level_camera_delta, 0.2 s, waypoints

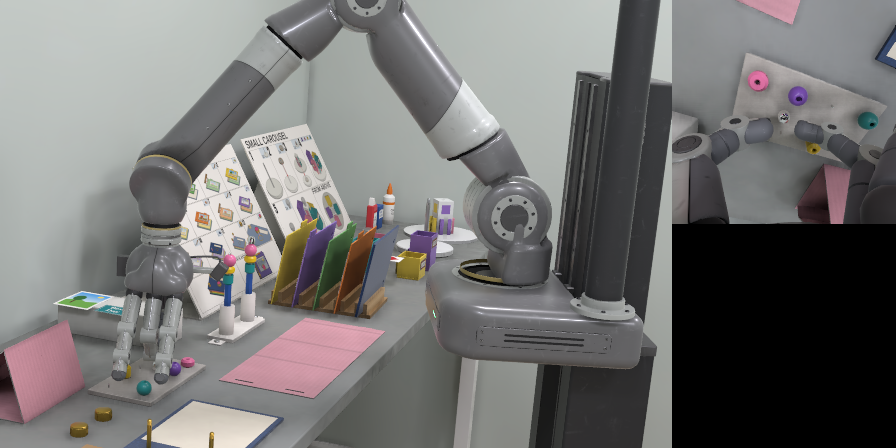R -238 545 1542, 0 100 0, -3 0 -100, 21, tips 0 -23 158, 30 125 157, 0 21 160, -30 125 157. Camera 580, 1 21 98, 100 -7 0

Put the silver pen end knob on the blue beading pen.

R500515500500500500501t500500500i500499500m500500500r500500500
